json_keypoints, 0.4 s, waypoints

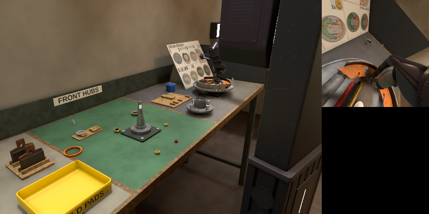R 542 -486 79, -1 3 -100, 25 -97 -3, 0, tips 13 31 105, 14 44 105, 6 37 55, -8 35 50, -18 34 45. Base. Camera -310 616 412, 73 -58 -36, -62 -79 0
{"arm": {"points": [543.0, -490.1, 199.2, 539.7, -476.6, 79.5, 544.7, -496.0, 78.9], "thumb": [12.9, 30.7, 104.7], "index": [13.9, 43.6, 105.4], "middle": [5.6, 36.6, 55.4], "ring": [-8.3, 35.1, 49.5], "little": [-18.3, 33.8, 45.4]}, "base": [0.0, 0.0, 0.000]}

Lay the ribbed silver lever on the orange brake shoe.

{"arm": {"points": [543.0, -490.2, 199.0, 539.2, -474.7, 79.4, 545.3, -498.0, 78.6], "thumb": [12.8, 26.8, 105.0], "index": [12.8, 49.2, 105.7], "middle": [5.5, 36.6, 55.3], "ring": [-8.4, 35.2, 49.3], "little": [-18.1, 33.9, 45.4]}, "base": [0.1, -0.2, 0.000]}
